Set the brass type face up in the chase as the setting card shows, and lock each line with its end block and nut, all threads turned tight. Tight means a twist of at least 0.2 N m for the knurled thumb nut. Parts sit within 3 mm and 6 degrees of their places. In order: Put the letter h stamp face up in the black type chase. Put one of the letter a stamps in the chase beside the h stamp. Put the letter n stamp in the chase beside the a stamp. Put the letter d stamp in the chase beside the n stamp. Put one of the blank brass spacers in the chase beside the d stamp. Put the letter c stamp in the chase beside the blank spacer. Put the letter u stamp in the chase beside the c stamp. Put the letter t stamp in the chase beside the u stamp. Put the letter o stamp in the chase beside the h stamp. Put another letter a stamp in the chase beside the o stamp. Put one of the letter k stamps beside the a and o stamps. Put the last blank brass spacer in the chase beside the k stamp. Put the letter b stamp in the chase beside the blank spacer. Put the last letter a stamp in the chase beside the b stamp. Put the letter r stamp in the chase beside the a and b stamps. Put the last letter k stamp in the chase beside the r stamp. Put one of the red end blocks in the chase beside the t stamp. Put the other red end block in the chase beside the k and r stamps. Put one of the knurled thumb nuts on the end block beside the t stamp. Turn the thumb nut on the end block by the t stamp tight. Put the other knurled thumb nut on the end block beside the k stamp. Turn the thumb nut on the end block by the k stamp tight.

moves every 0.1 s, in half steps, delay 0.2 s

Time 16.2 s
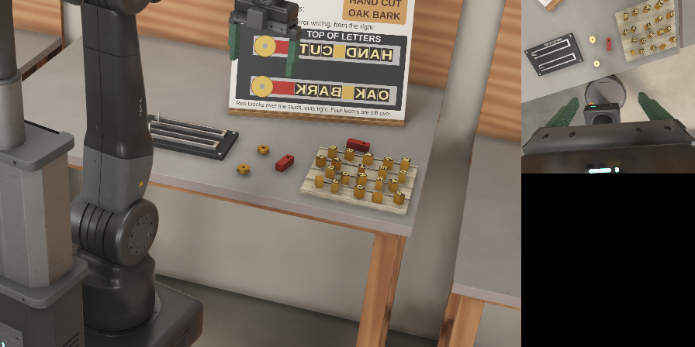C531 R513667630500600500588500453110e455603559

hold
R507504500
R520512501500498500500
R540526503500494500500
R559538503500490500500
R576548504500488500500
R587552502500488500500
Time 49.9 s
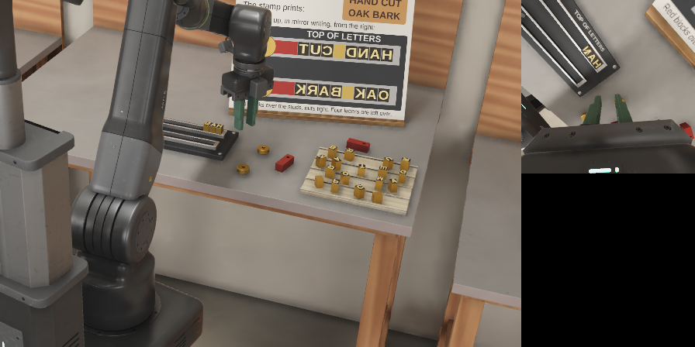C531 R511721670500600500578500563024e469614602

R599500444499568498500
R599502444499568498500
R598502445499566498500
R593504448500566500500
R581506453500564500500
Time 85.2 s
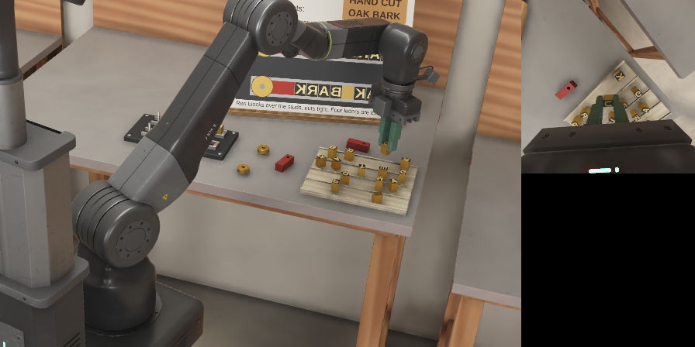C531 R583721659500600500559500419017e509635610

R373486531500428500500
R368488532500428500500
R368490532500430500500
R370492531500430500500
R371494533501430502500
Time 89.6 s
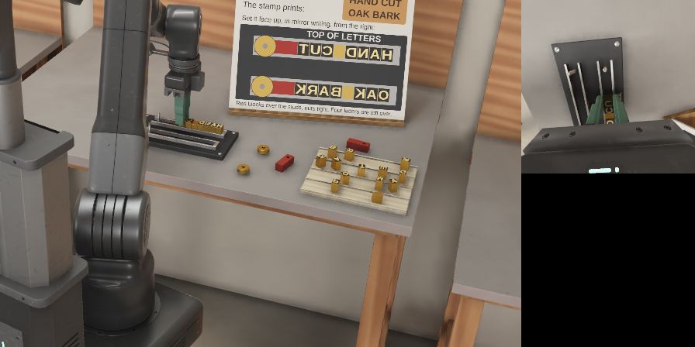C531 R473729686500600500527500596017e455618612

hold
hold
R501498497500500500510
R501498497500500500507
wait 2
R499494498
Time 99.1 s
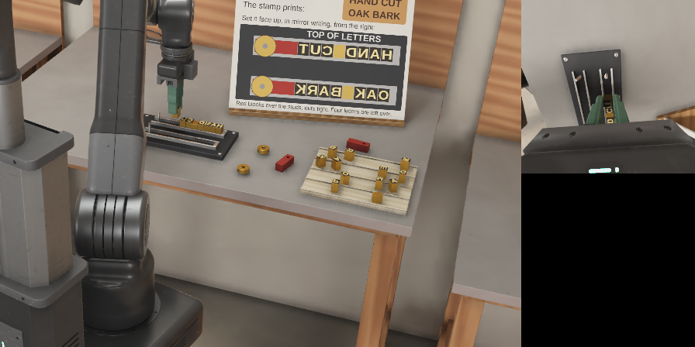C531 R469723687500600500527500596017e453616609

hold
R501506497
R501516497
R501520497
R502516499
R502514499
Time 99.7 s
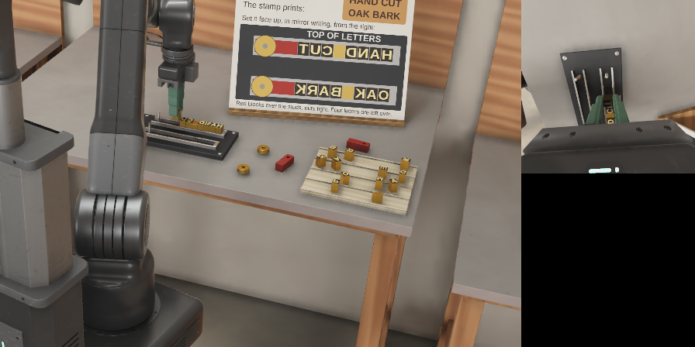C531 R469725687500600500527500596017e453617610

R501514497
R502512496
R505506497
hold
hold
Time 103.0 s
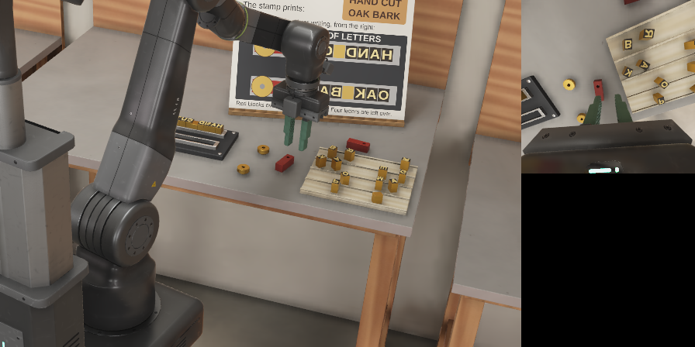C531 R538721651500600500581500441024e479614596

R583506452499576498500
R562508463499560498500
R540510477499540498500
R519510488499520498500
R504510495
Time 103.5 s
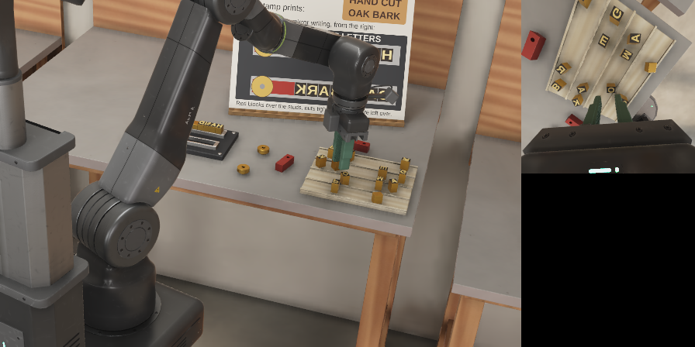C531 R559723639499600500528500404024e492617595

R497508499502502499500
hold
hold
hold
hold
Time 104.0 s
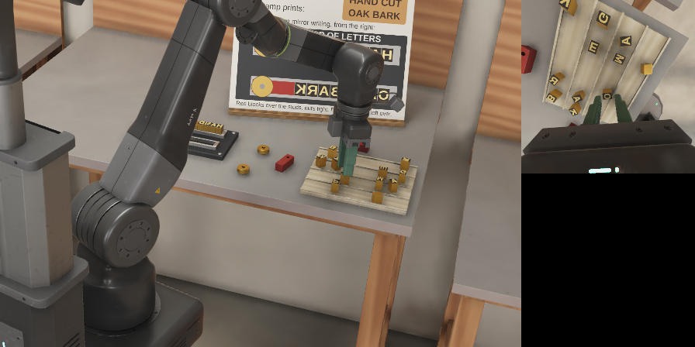C531 R561726638500600500522500403024e494619596

hold
R496500500
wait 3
R497506499
R496516500
R497518499
R499516498
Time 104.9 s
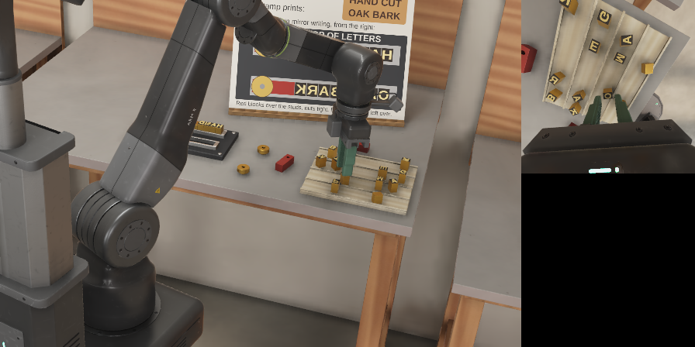C531 R560726639500600500522500403024e494619596

R499510498
R497506499500500500488
hold
hold
hold
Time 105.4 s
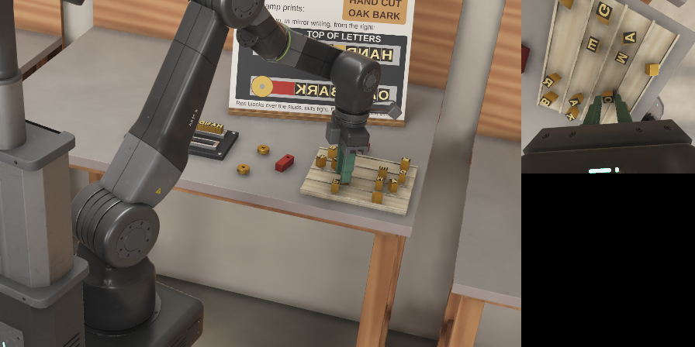C531 R560730639500600500522500403024e495620597

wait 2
R499496498500500500493
R499486498500500500504
R499476498
R497464499
R496458500
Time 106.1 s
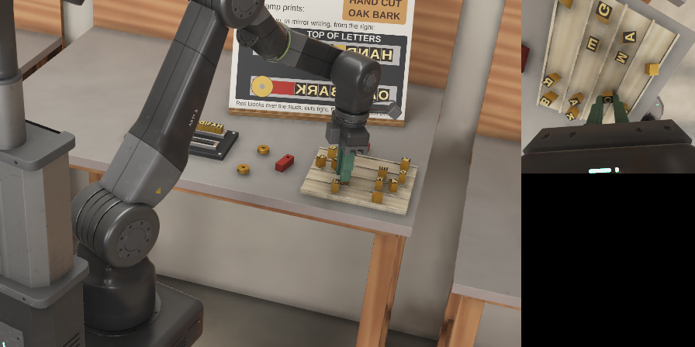C531 R560729639500600500522500403017e495620597

R484462505500502500500
R467472512500506500500
R441480523500512500500
R419482533500518500500
R403486538500520500500
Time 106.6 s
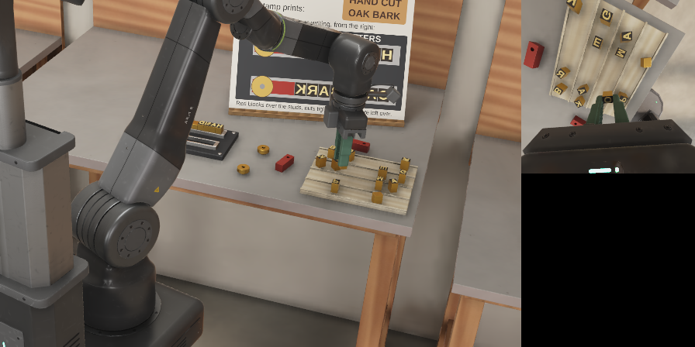C531 R557721640500600500521500402017e490616594

R395488541500520500500
R394490542500520500500
R394492542501520502500
R393494540501520502500
R393498540501518502500
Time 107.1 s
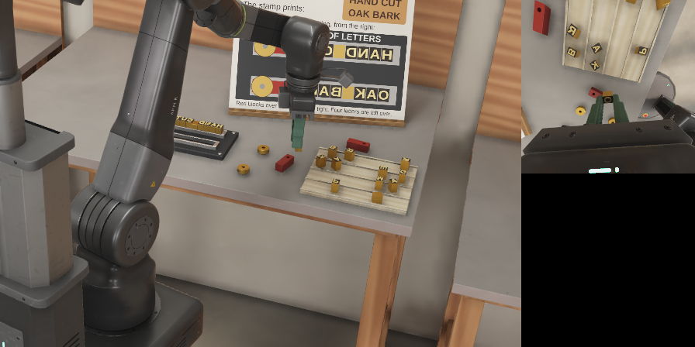C531 R532718650501600500503500400017e477612593

R394500542500518500500
R395502541500520500500
R402504539501520502500
R413508534501520502500
R433512526501516502500
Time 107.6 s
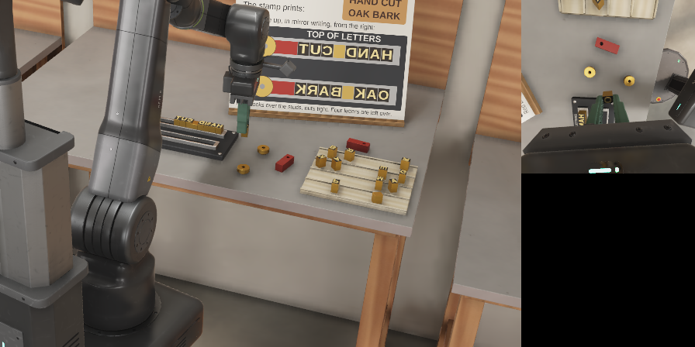C531 R504717661501600499485499401017e465610593

R456516516501510502500
R480516506
R494514502
R501510497
R501506497
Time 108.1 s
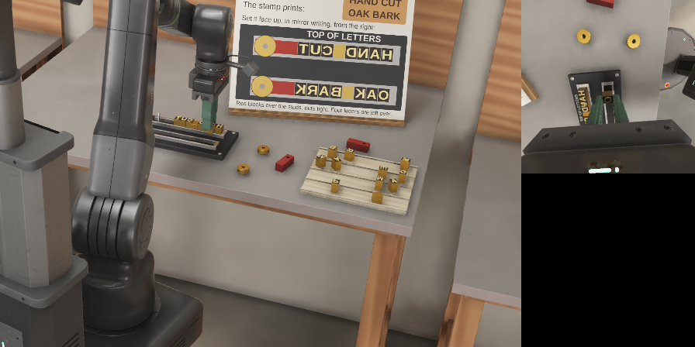C531 R488721667500600500473500404017e460610596

hold
hold
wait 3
R502498496
hold
hold
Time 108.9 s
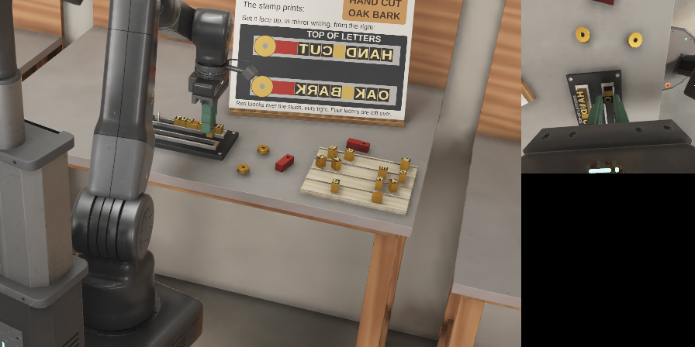C531 R488723667500600500474500404017e460611597

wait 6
R499508498
R497516499
R497520499
R499518498
R501516497
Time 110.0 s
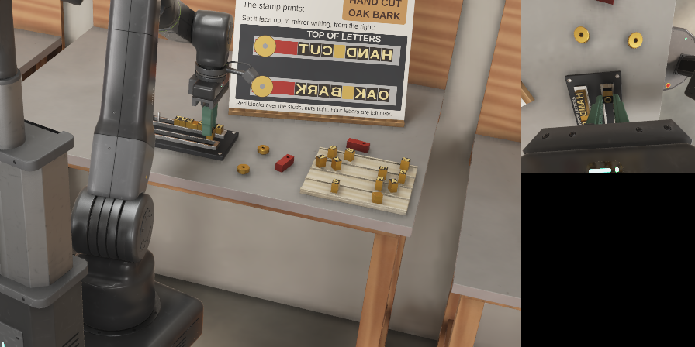C531 R489725667499600500473500404017e461611598

R502514499
R503510498
R505506497
hold
R501500497
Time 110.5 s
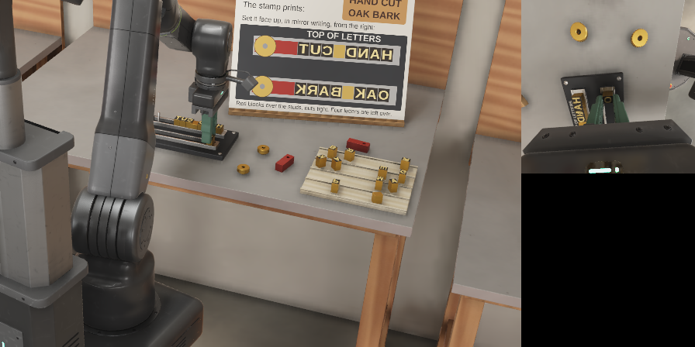C531 R489729667499600500474500404017e461612601

hold
hold
R501500497499500498510
R501500497500500500507
R501500497500500500500
hold
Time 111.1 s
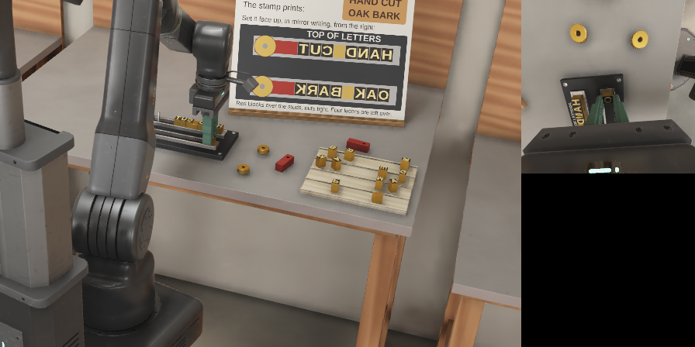C531 R489729667500600500474500404017e461612601

hold
hold
R499494498
R499486498
R499478498
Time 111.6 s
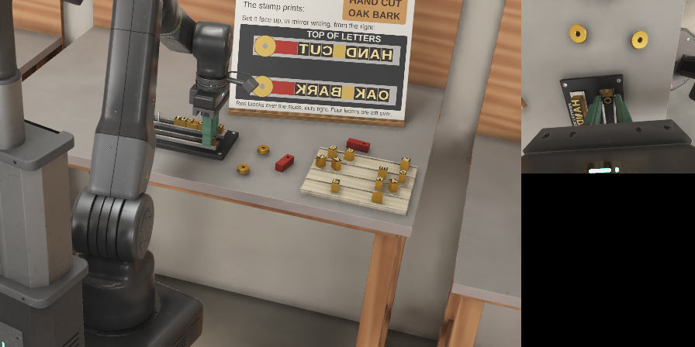C531 R489730667500600500473500404024e461612601

R501474497
R510474496500498500500
R525478494500492500500
R550482489500482500500
R579486483500474500500
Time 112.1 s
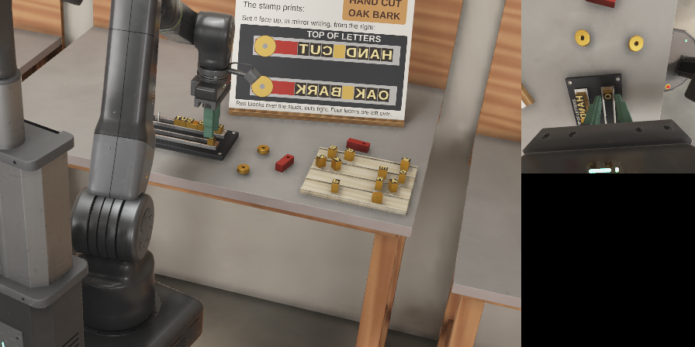C531 R491724667500600500475500403024e461611598

R602490477500468500500
R615492476502466499500
R620494476500466500500
R621496475500466500500
R621498475499466498500
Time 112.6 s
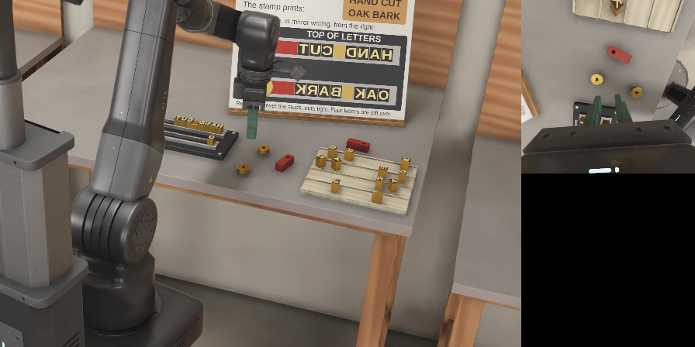C531 R515721662500600500501500400024e469612598

R622500472501466497500
R617504475501466497500
R608506476500466500500
R587510480500470500500
R562512486501478497500
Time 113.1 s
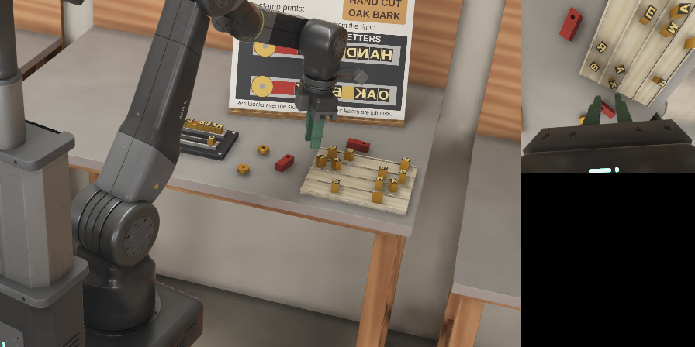C531 R547722656500600500532500405024e485617601

R533512493499486498500
R512512497
R502510499
R497506499
hold
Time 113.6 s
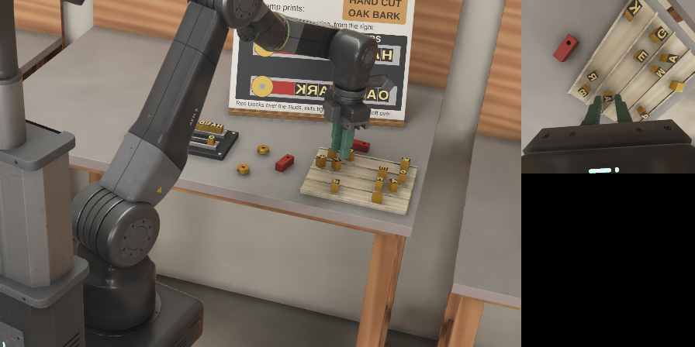C531 R559725654499600500545500411024e495623604

hold
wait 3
R497500499
hold
R497498499
hold
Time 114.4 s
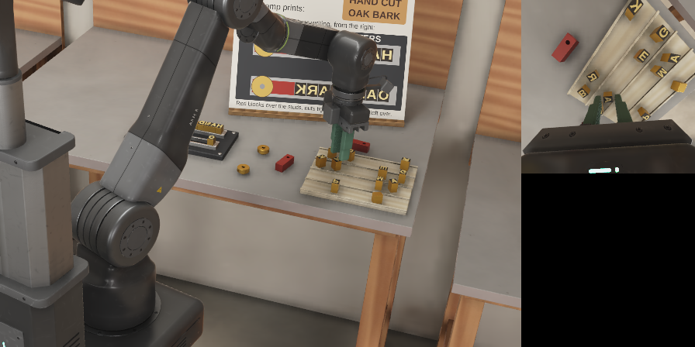C531 R559726654500600500545500411024e495623604

R497498499
R497500499
R497508499502502499500
R499516498
R499518498
R499516498
R497510499
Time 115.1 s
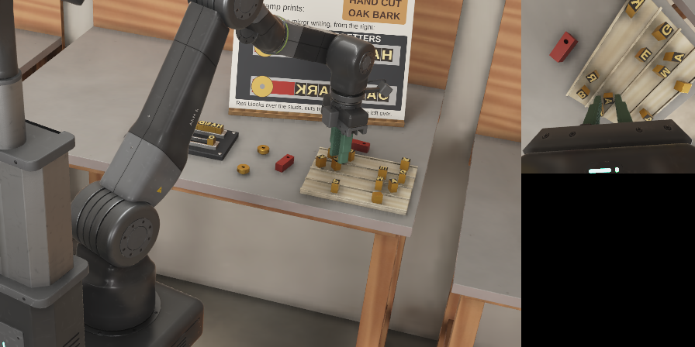C531 R559728654500600500544500410024e495623604

R497504499500500500488
hold
hold
R499498498
hold
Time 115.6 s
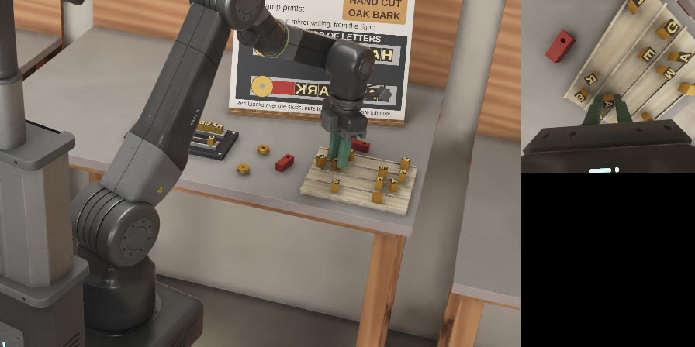C531 R559730654500600500544500410024e496624605

hold
R499496498
R499488498500500500493
R499476498500500500504
R497464499
R496458500500498500500
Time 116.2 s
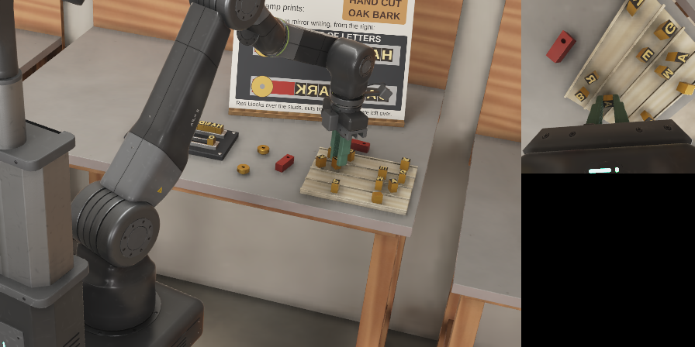C531 R559729654500600500544500410017e495624605

R485464502500486500500
R472474504500470500500
R448480507500446500500
R429484512500428500500
R414486517500420500500
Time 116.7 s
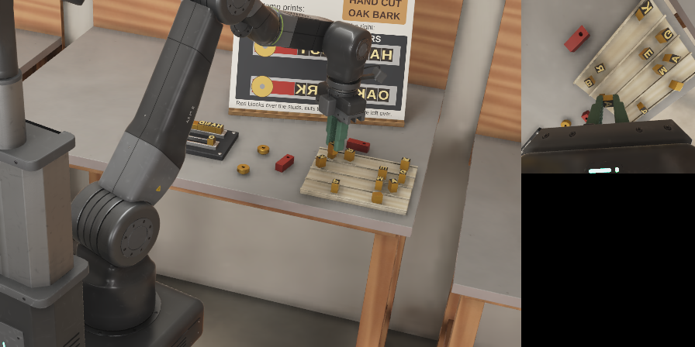C531 R555721654500600500558500418017e492620602

R408488519500418500500
R405488518500416500500
R405490518500416500500
R405494518500418500500
R406496517500418500500
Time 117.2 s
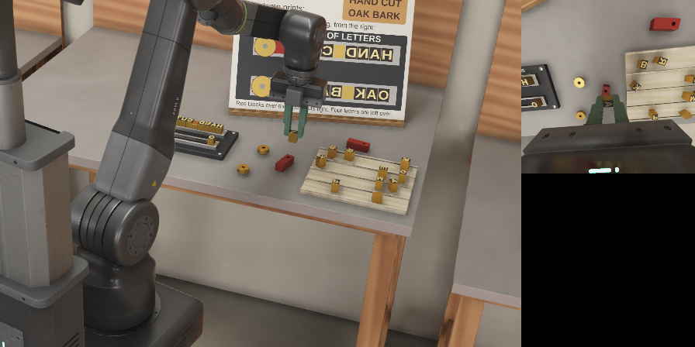C531 R532718659500600500598500480017e479615599

R406496517500416500500
R406498517501416502500
R405502515501418502500
R406504517500418500500
R411506517500418500500
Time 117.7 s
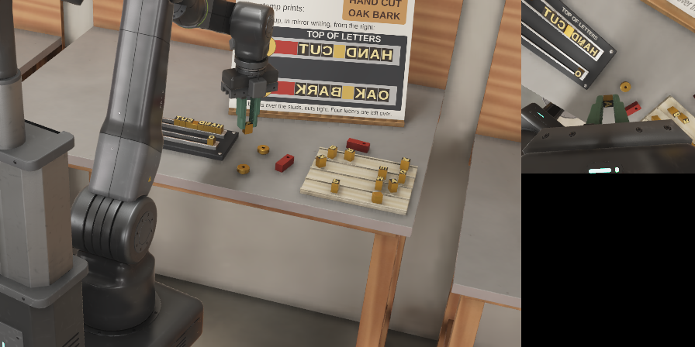C531 R507717664500600500584500554017e467611596

R421508515500420500500
R442510509499436503500
R463512505499458503500
R482516502500480500500
R494516499
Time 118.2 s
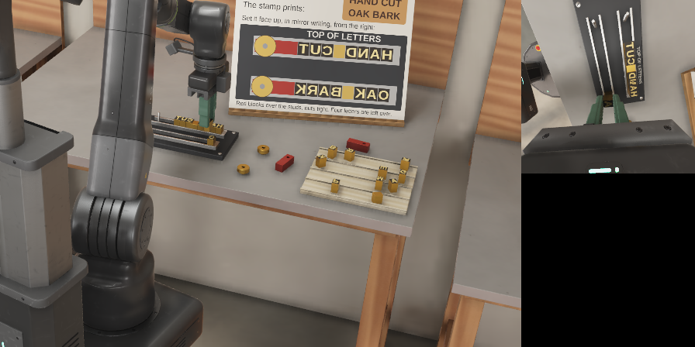C531 R487720668500600500532500595017e460610595

R500510500
R502504499501500502500
hold
hold
hold
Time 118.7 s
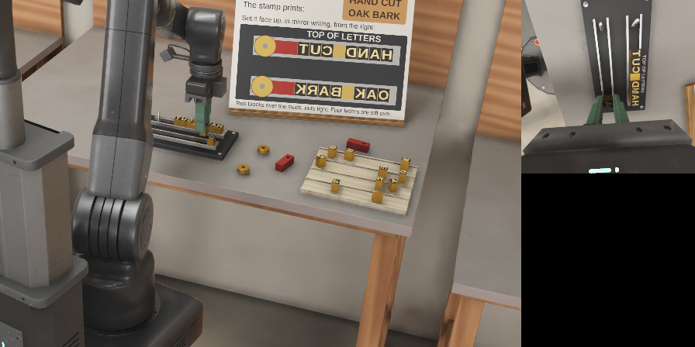C531 R485723668500600500527500596017e459611597

hold
hold
R501498497
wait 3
R502508499
R502516499
R501520497
R499518498
R499516498
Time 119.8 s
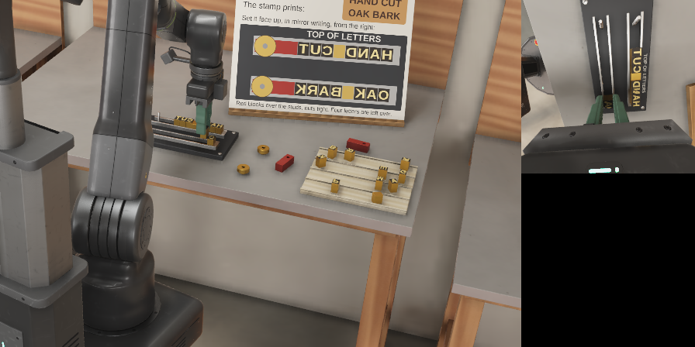C531 R486725668500600500527500596017e459611598

R501514497
R503510498
R505508497
hold
hold
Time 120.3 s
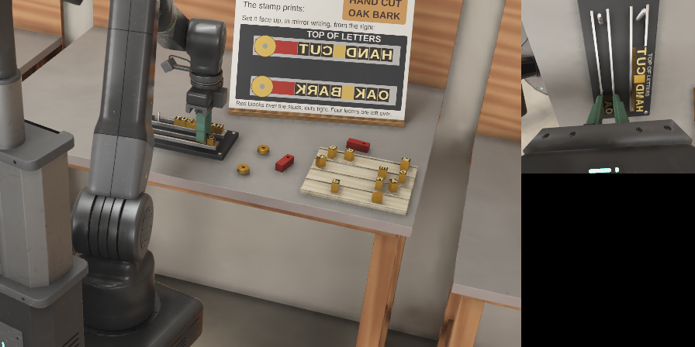C531 R486729668500600500527500596017e460612601

hold
R499500498500500500510
R499500498500500500507
hold
hold
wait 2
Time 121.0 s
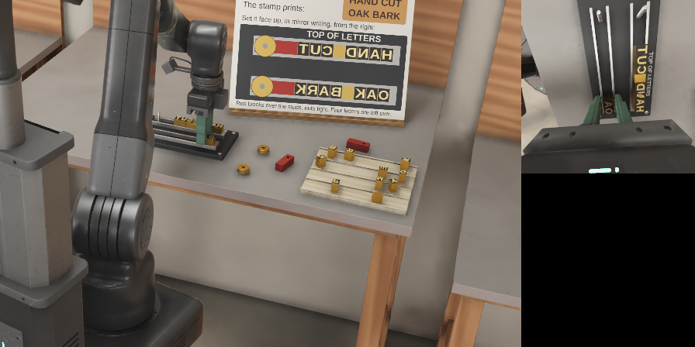C531 R486730668500600500527500596024e460612601

R501494497
R501486497
R500478500
R499474498
R507474496500502500500
R522478493500508500500
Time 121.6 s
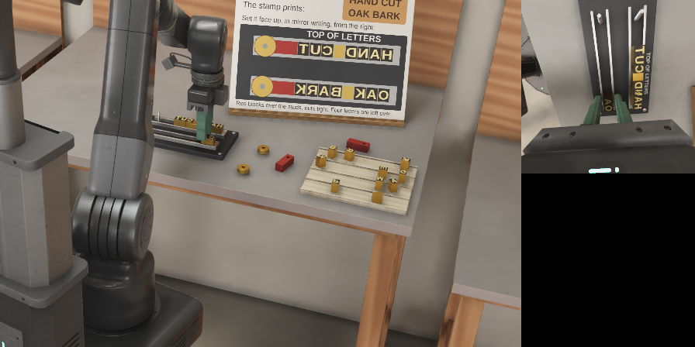C531 R486727668500600500527500596024e460612600

R547482489500518500500
R573486484500528500500
R592490481500534500500
R605492478499536498500
R609494478499536498500
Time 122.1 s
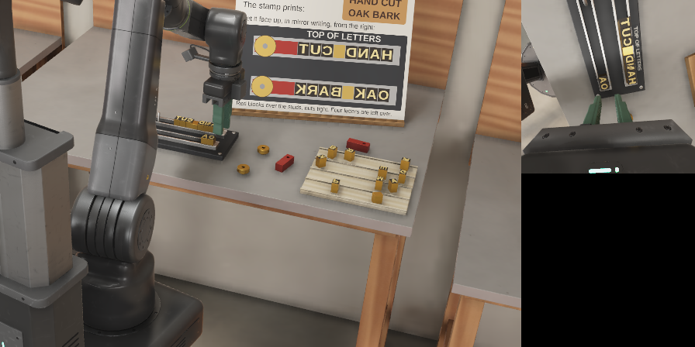C531 R498722666499600500541500591024e463611597

R611496477500534500500
R610498475502534499500
R610502475501536497500
R605504478499536498500
R599506480500534500500
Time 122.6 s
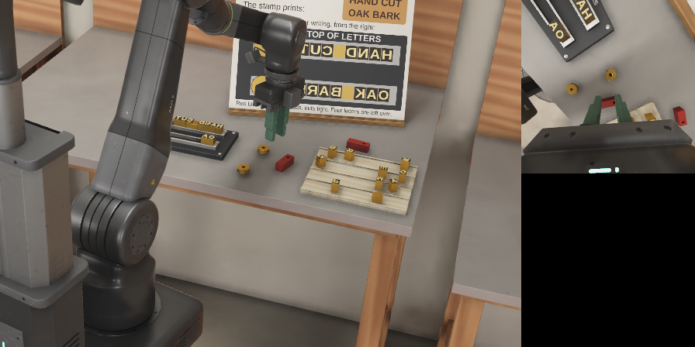C531 R527721660500600500569500573024e475614599

R581508482500530500500
R555512486499522498500
R531514492501514497500
R512512497
R502510499
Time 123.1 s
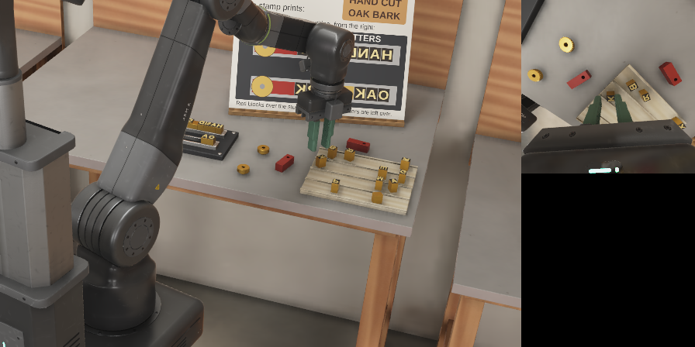C531 R549724656500600500585501552024e488619602

hold
R497502499
hold
hold
hold
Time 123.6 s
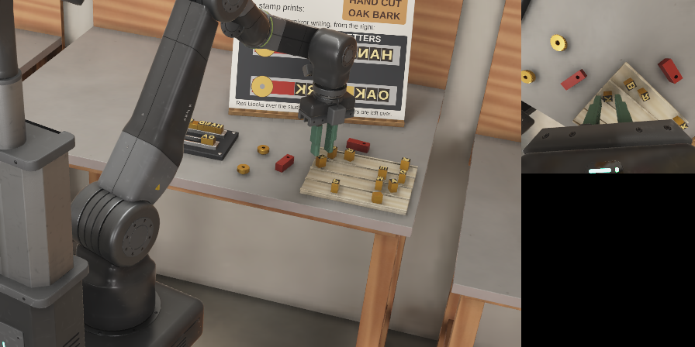C531 R550726656500600500586500551024e489620603

hold
R497498499
hold
R497498499
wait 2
R499508498
R499516498
R499520498
R497516499
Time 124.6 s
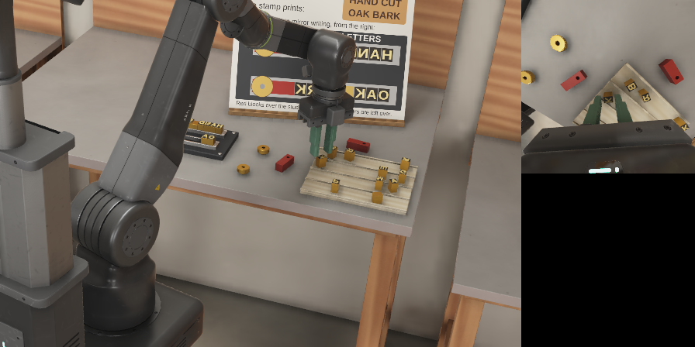C531 R549727656500600500586500551024e489620603

R497510499
R499504498500500500488
R499502498
hold
hold
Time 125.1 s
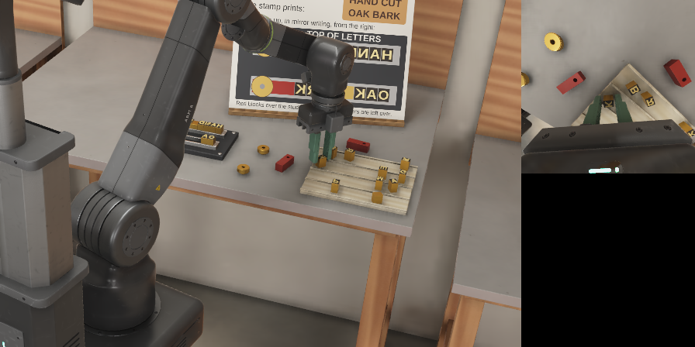C531 R549730656500600500586500551024e490621605

hold
hold
R500496500
R500486500500500500493
R499476498500500500504
R498464497
